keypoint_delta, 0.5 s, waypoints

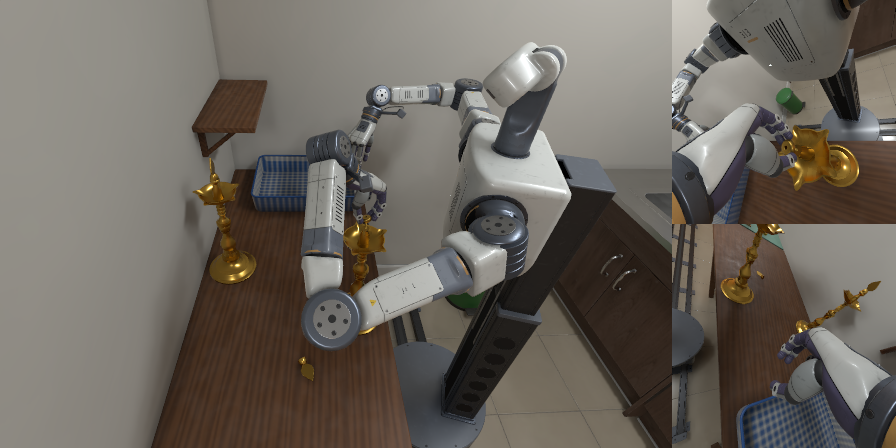R 114 639 1108, 0 100 0, -56 0 -83, 36, tips 15 21 124, 23 72 125, 7 72 125, -10 40 66, -22 39 59. L 96 536 669, 0 100 -1, -84 0 -54, 20, tips 16 -27 124, 24 -62 125, 7 -62 125, -10 -42 56, -22 -42 51. Base. Camera 1721, 2 64 76, 100 -4 0

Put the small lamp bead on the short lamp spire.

R500500500497500496503500504t500500500m500500499r500500500l501500499 L501512500512500507486500491t500491498i499503499m499505498r500500500l500500500 B500500500
